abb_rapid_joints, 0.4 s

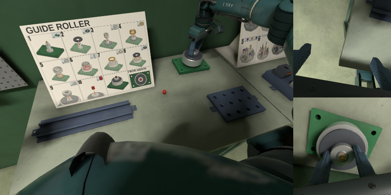R joints 97 40 -114 46 -73 81 -22, 594 -416 90, -1 0 -100, -43 91 0, 40. L joints 107 91 -99 133 -85 96 -138, 299 352 146, 0 0 -100, 0 -100 0, 110. Torso joints 395. Base. Head -17 52. Camera 101 -22 466, 59 -18 -78, -29 -96 0
T_ROB_R: MoveAbsJ [97.1,40.0,-113.8,46.0,-72.5,80.6,-21.8], vmax, fine, tool0;
T_ROB_R: g_MoveTo 40.3;
T_ROB_L: MoveAbsJ [106.6,90.7,-98.8,132.9,-84.8,95.8,-137.6], vmax, fine, tool0;
T_ROB_L: g_MoveTo 110.0;
Set_torso [394.6];
Set_base [0.0,0.0,0.0];
Set_head [-17.1,51.6];

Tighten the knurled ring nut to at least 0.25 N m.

T_ROB_R: MoveAbsJ [97.2,40.2,-113.8,46.4,-72.8,80.1,-22.0], vmax, fine, tool0;
T_ROB_R: g_MoveTo 55.3;
Set_base [0.2,0.0,0.0];
